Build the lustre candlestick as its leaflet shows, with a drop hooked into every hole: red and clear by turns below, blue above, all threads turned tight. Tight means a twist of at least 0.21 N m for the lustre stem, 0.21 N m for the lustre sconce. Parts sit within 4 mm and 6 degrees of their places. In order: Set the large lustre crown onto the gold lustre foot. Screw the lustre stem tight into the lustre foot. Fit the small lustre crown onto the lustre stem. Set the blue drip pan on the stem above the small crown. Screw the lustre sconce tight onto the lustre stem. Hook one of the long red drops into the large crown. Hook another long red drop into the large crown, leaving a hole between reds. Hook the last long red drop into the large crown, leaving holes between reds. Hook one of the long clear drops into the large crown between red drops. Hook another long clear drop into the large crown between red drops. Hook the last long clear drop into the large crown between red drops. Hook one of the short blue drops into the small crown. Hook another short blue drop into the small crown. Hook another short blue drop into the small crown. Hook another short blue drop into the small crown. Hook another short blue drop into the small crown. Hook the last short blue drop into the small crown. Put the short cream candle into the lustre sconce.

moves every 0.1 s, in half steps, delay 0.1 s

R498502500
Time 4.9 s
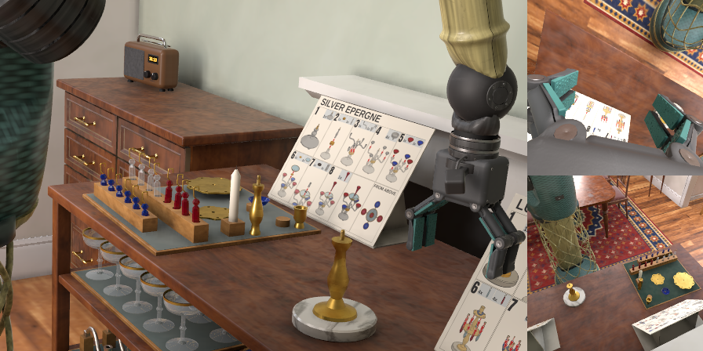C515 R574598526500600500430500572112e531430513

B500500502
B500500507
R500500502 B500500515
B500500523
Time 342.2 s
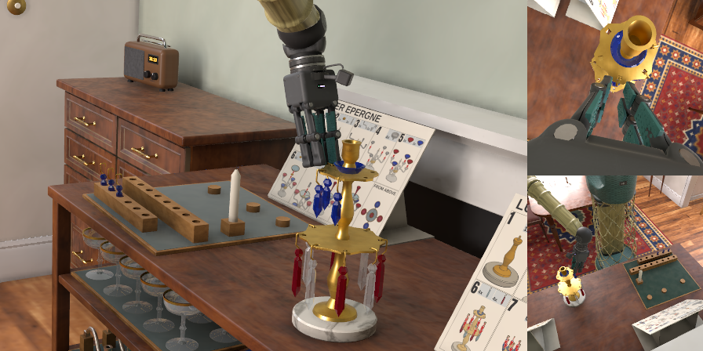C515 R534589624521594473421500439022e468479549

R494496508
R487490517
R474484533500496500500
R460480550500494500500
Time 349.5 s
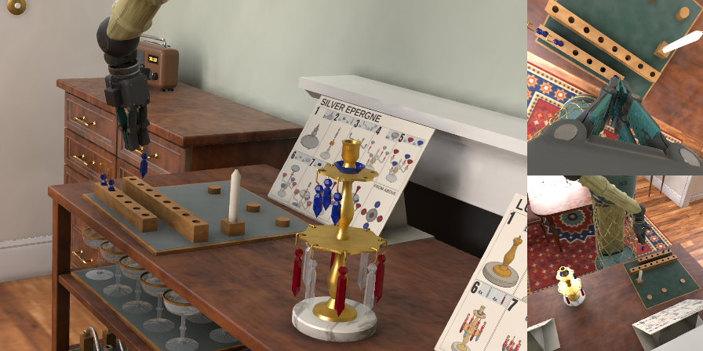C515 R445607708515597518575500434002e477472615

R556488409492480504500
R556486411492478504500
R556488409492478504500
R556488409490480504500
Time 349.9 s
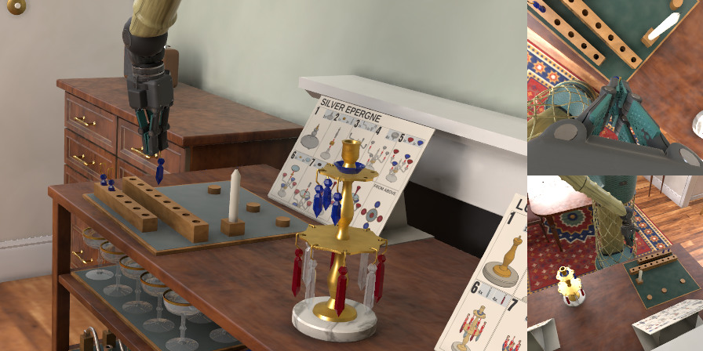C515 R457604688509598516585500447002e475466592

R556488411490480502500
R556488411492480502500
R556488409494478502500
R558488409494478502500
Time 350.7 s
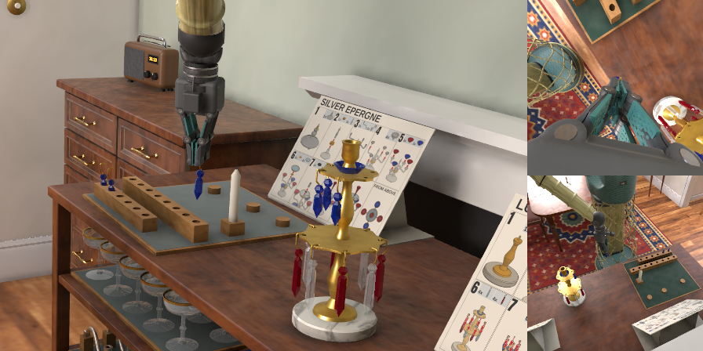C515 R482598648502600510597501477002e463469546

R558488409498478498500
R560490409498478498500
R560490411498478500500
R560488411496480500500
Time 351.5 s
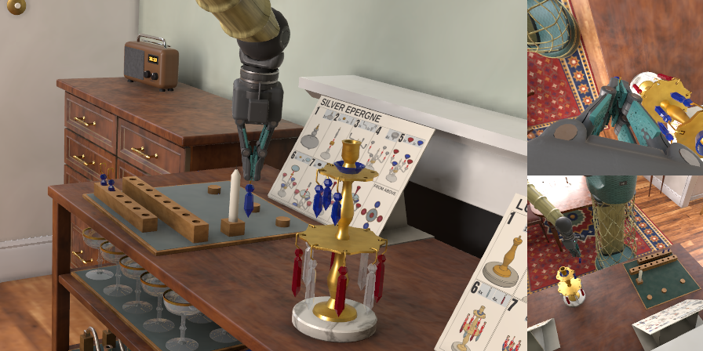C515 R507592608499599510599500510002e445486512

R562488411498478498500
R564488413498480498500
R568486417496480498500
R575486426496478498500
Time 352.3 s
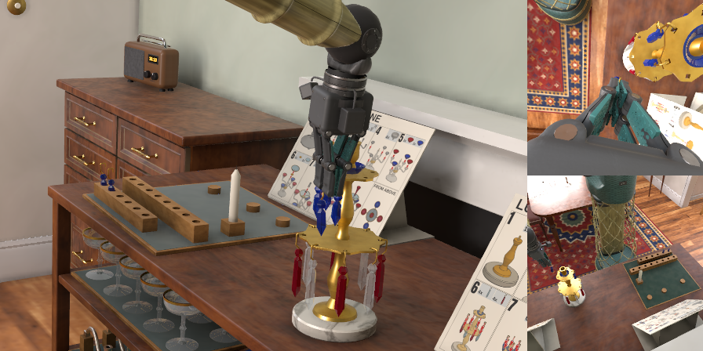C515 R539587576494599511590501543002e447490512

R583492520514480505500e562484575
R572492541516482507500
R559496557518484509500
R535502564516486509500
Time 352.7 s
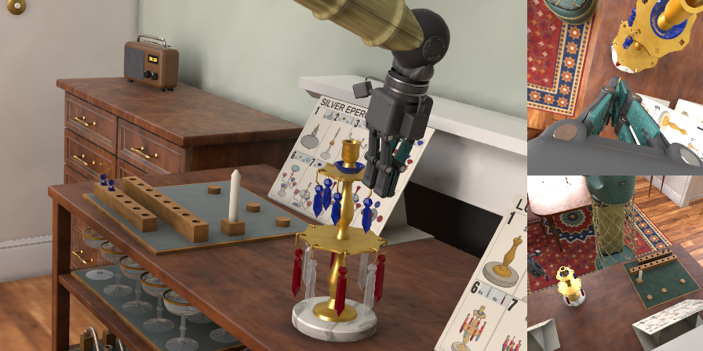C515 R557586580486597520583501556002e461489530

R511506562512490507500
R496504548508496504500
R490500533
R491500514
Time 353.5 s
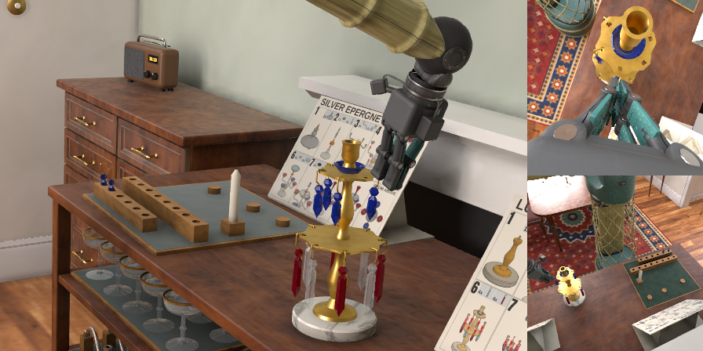C515 R559587593479594527579500561002e466491536

hold
hold
hold
hold
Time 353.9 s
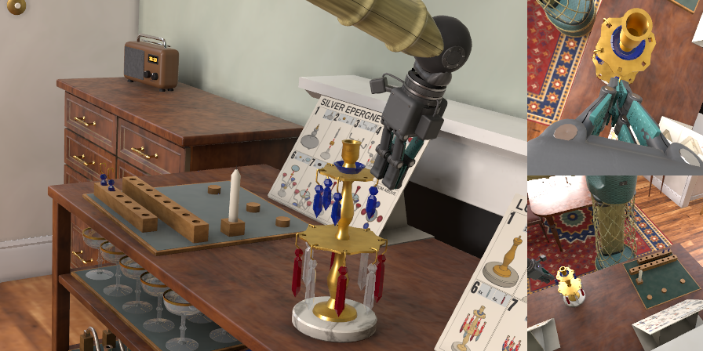C515 R559587593479594527579500561002e466492536

R490504508
R481504519
R483508517
R488510511
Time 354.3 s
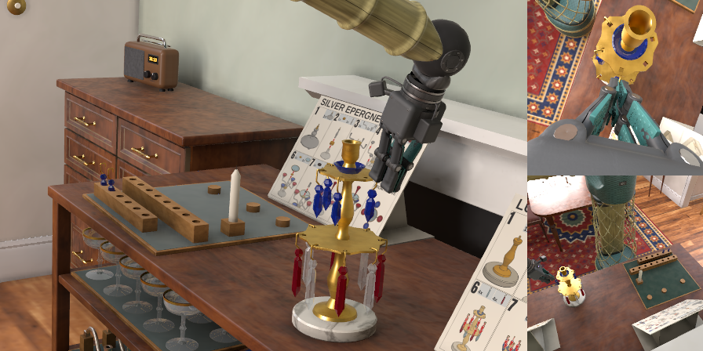C515 R557588594479594527579500561002e465492535

hold
R496510504
hold
hold
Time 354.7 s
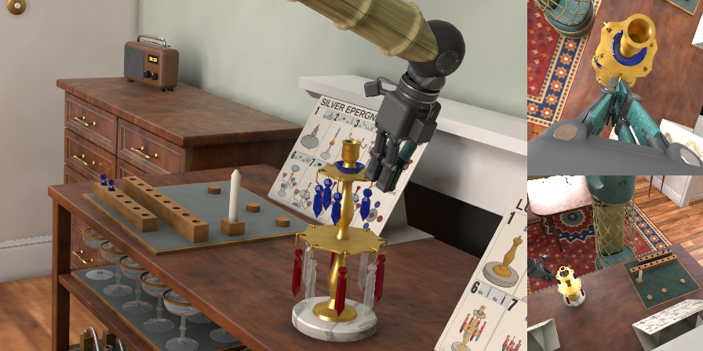C515 R556589595479594528579500561002e465492535

hold
hold
R500502496
R500502496
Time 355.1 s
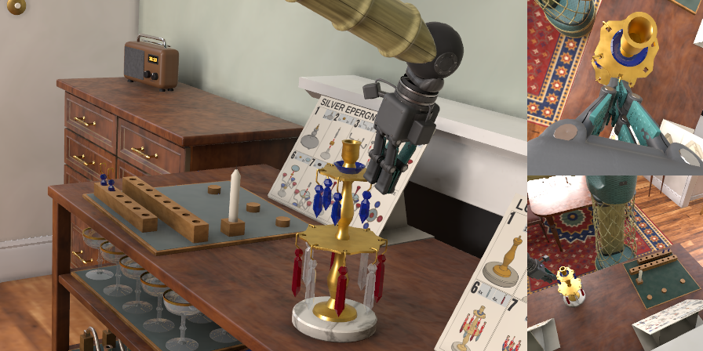C515 R556589595479594527579500561002e465493535

hold
hold
R498500500500500500500
hold
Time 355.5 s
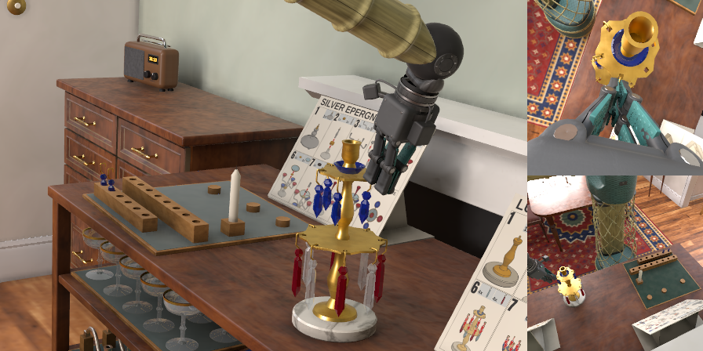C515 R556589595479594527579500561002e465493535

hold
hold
R498500502
hold
hold
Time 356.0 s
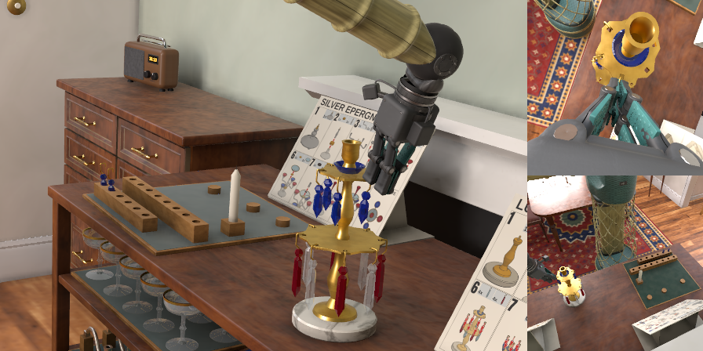C515 R556589594479594527579500561002e465493535

hold
R498500502500500500516
hold
hold
R500502502
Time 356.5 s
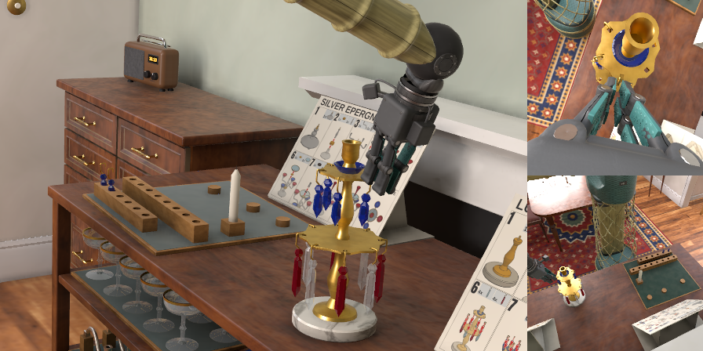C515 R556589594479594528580500561022e465493534

hold
hold
hold
hold
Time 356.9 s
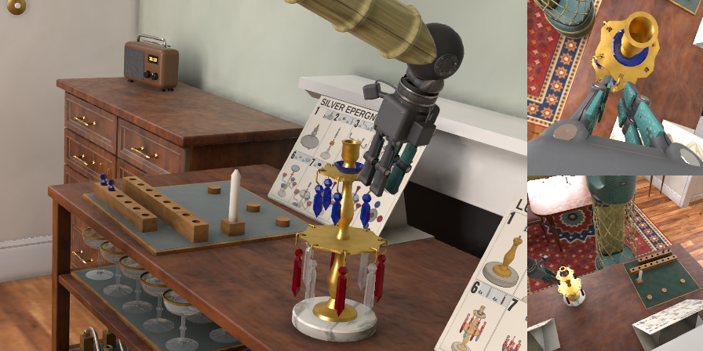C515 R556589595479594528579500561022e465493535

hold
R498498504
R496494506
R496494504
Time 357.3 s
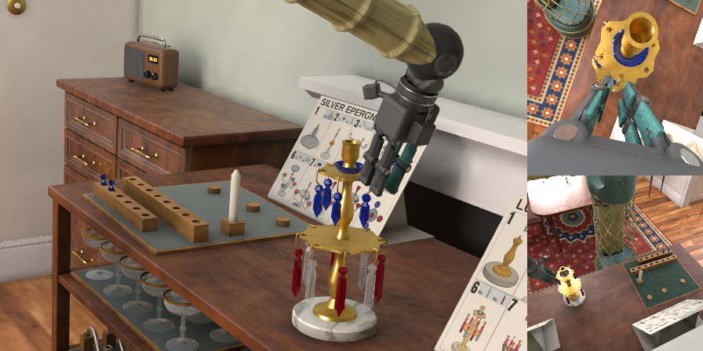C515 R556589595479594528579500561022e465492535

hold
hold
hold
hold
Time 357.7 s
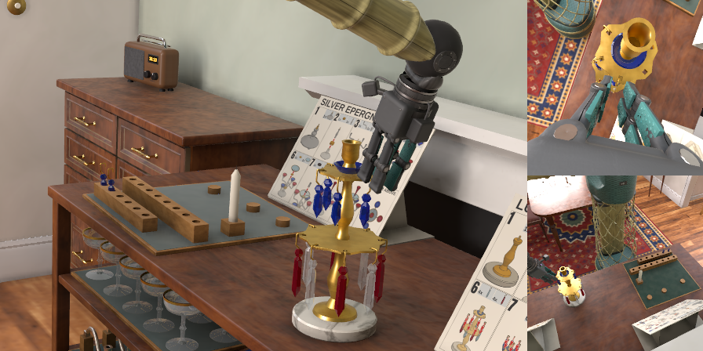C515 R556588595479594528579500561022e465492535

R498500502
R500498500
R508496492
R513492481
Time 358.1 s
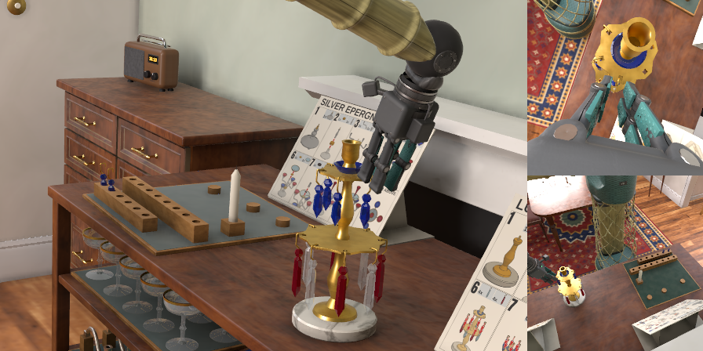C515 R556588595479594528579500561022e465492535

R512486465500502500500
R506482450500506500500
R485486439500510500500
R461494436498514500500
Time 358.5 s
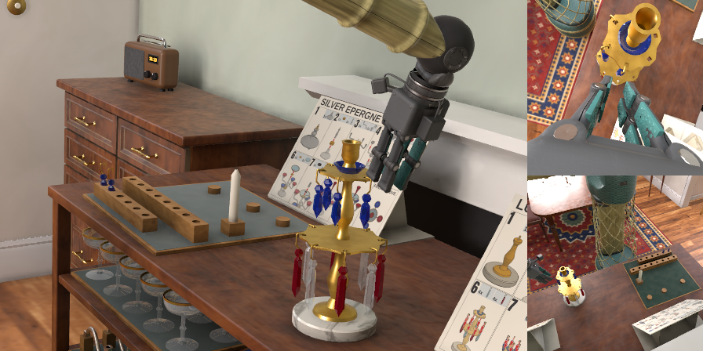C515 R558585586480594528581500558022e461493529

R433504445498518500500
R416510464500520500500
R405516490500522500500
R403516519500522500500
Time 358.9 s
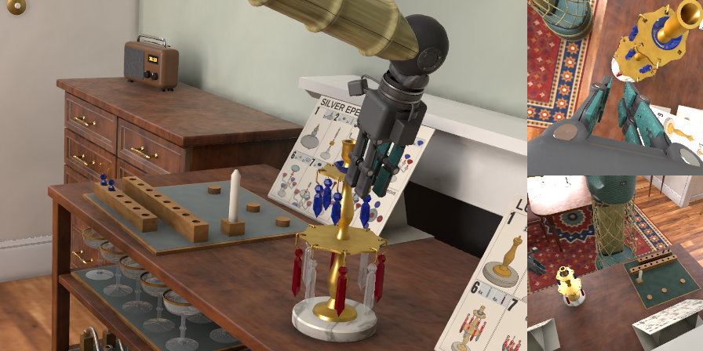C515 R543586575484594530589500546022e445499508

R404516545500522502500
R411516566500522502500
R420514582500520500500
R426514592500520500500
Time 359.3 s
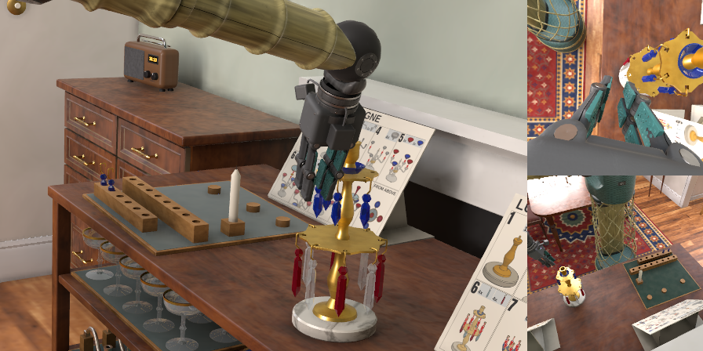C515 R524590584490594533595500530022e435509498

R431512599500520502500e502492502
R435512601500520502500e513476511
R437512603500522500500
R439514603500522500500
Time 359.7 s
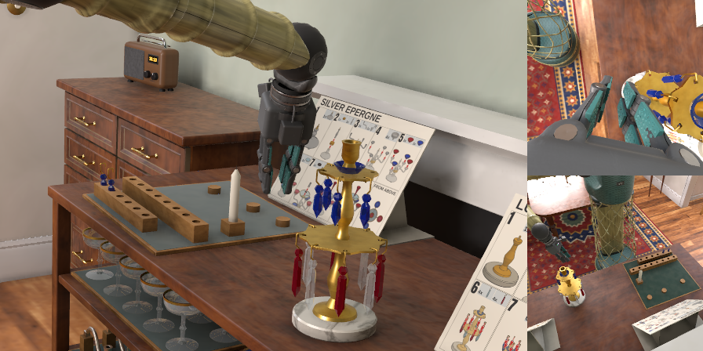C515 R510594604495594534599500515022e438502502

R441514601500520500500
R443516599500520500500
R444518595500522500500
R446518593500522500500
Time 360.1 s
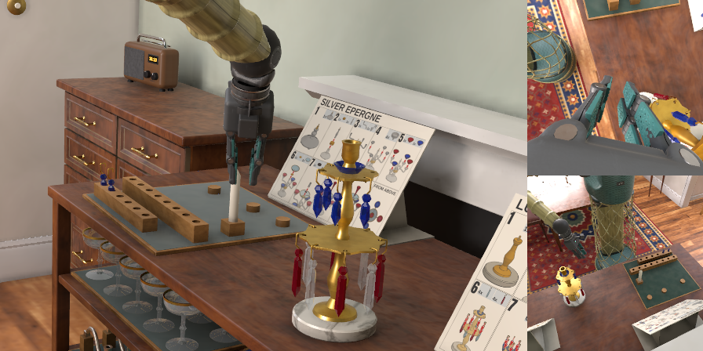C515 R497597626500594534600500499022e449489515

R446518591500520500500
R448518587502520500500
R450520582502522500500
R452522578502522500500e544474584
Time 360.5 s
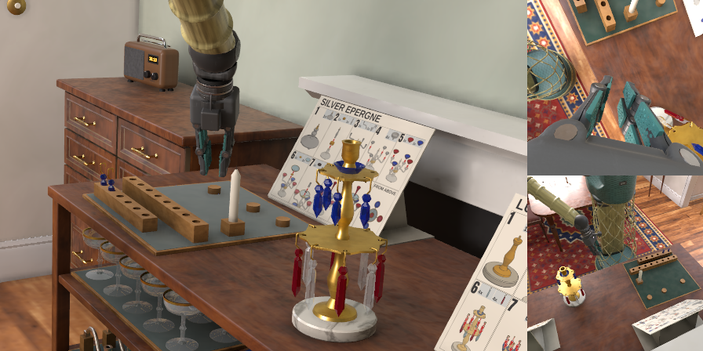C515 R484600648506594533599500483022e460478534

R452524580502522500500e546486592
R448522589502522500500e549496596
R441518599502520500500e547506598
R439518601500520500500e547516600
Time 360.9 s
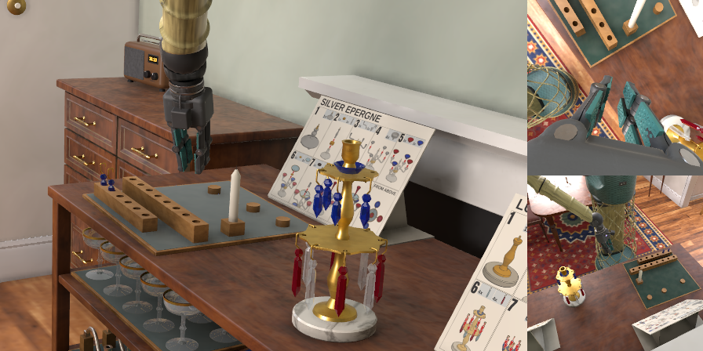C515 R473604665511594532594500467022e471478556

R440518597500520500500
R442518595502520500500
R444522591502520500500
R444520593502520500500
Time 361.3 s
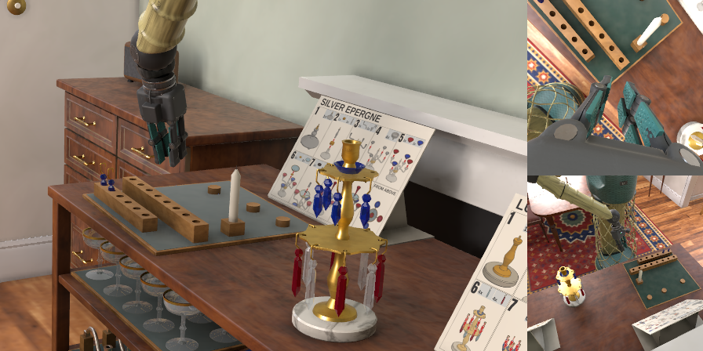C515 R460607686516594530588500453022e480484581

R442518597500522500500
R440518597500522500500
R440518595502520500500
R442520591502520500500
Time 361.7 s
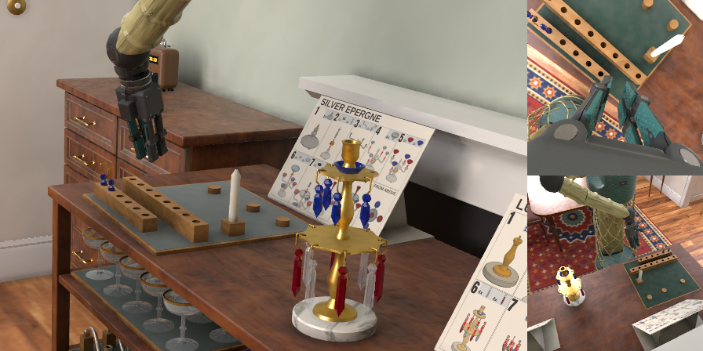C515 R448611707521594527579500439022e483490609

R442520591500520500500
R442518593500520500500
R440518595502520500500
R442518593502520498500
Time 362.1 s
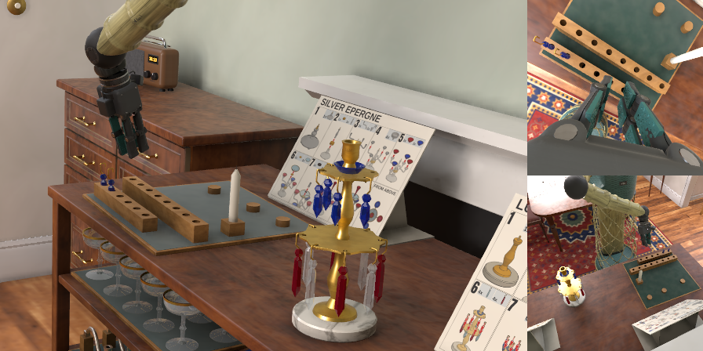C515 R435615727524594523569500427022e480498636

R442520589500520498500
R446526585500520500500
R452536578502518500500
R459544564502514500500
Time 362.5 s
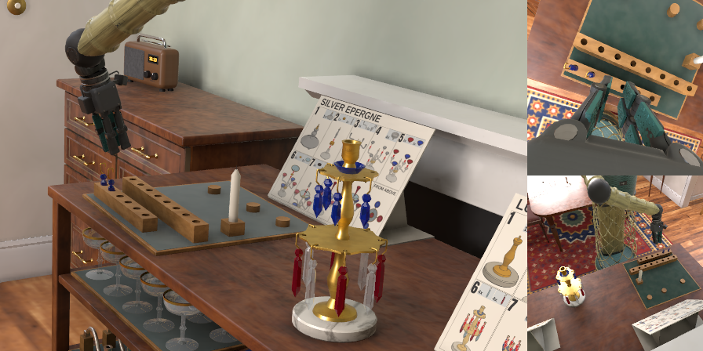C515 R423620747528594519557500418022e472506660

R472548543502510500500
R483546527
R493536512500502500500
R498522504
